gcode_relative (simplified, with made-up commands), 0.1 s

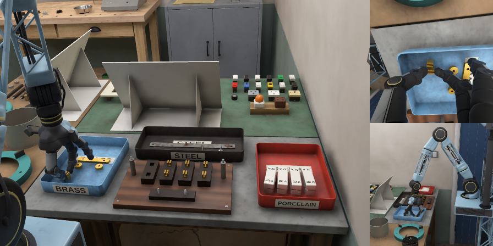R 519 132 19, 0 0 -100, 100 -9 0, 15, tips 0 -21 175, 30 95 177, 0 17 177, -30 96 176. Camera -278 -450 686, 84 20 -50, 20 -98 -6

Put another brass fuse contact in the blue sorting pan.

G91 G1 X1.7 Y-7.5 Z18.4 A0.0 B0.0 C0.2 S28.0
M100 (thumb) 0.0 -1.0 0.3
M100 (index) 0.0 8.5 -5.0
M100 (middle) 0.0 1.4 0.3
M100 (ring) 0.0 7.6 -4.5
